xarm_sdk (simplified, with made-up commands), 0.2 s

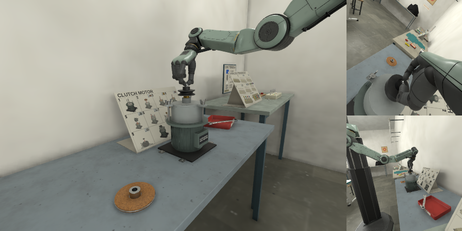R 234 622 288, -10 2 -100, -97 22 10, 6, tips 23 36 129, 25 69 131, 8 54 77, -13 51 68. Base. Camera -434 366 337, 88 42 -24, 42 -91 -4
arm.set_servo_cartesian([234.0, 622.3, 288.5, 174.3, 0.0, -102.6])
arm.set_gripper_position(48)
arm.move_thumb(22.6, 35.9, 128.8)
arm.move_index(25.1, 69.1, 131.1)
arm.move_middle(8.4, 53.9, 76.8)
arm.move_ring(-13.4, 51.1, 67.9)
base.move(0.0, 0.0, 0.0)

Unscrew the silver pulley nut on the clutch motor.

arm.set_servo_cartesian([235.3, 622.8, 287.3, 173.7, 0.1, -114.6])
arm.set_gripper_position(85)
arm.move_thumb(22.6, 32.0, 128.8)
arm.move_index(24.6, 74.7, 131.2)
arm.move_middle(8.4, 53.9, 77.1)
arm.move_ring(-13.4, 50.6, 68.9)
